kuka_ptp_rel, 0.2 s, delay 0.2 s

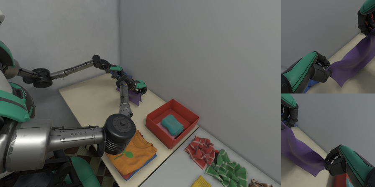R joints 70 22 -81 79 25 -55 62, 637 -10 148, 24 3 -97, 96 16 24, 4, tips 15 42 122, 21 61 125, 4 61 125, -13 56 122, -28 58 110. L joints 34 26 -25 91 20 -60 21, 629 193 148, 23 -2 -97, -97 10 -23, 2, tips 18 -42 122, 21 -60 125, 4 -59 125, -12 -55 122, -28 -57 109. Torso joints 310. Base. Camera 166 -516 707, 54 55 -63, 76 -65 8

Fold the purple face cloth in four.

R: PTP_REL {A1 -2.59, A2 0.76, A3 -0.44, A4 1.41, A5 -5.21, A6 0.74, A7 3.40}
R: GRIP(0.0)
L: PTP_REL {A1 -2.89, A2 0.06, A3 0.17, A4 0.27, A5 -1.85, A6 3.78, A7 0.81}
L: GRIP(0.0)
